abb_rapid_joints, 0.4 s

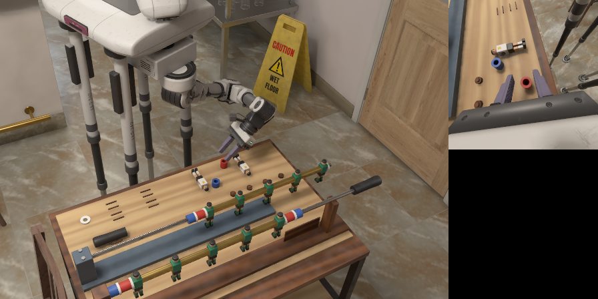R joints -99 62 84 138 62 98 64, 465 18 82, -25 -66 -71, -94 35 0, 40. Torso joints 586. Base. Camera 1338 -1047 1371, -47 57 -68, 75 66 4
MoveAbsJ [-99.1,61.8,83.8,137.6,61.6,98.3,63.8], vmax, fine, tool0;
g_MoveTo 39.7;
Set_torso [585.8];
Set_base [0.0,0.0,0.0];

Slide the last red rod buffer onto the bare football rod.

MoveAbsJ [-100.5,60.5,87.1,137.2,64.8,98.4,65.6], vmax, fine, tool0;
